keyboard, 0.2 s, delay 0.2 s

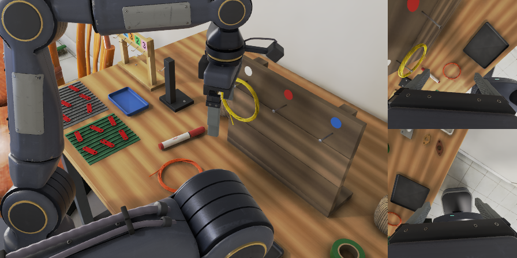R 22 491 188, 0 100 0, -30 0 -95, 110. L 55 475 597, 0 100 0, -30 0 -95, 110. Camera 1493, 0 66 75, 100 0 0

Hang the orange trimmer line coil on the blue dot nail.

L> a12 f9 w2 q4 x40
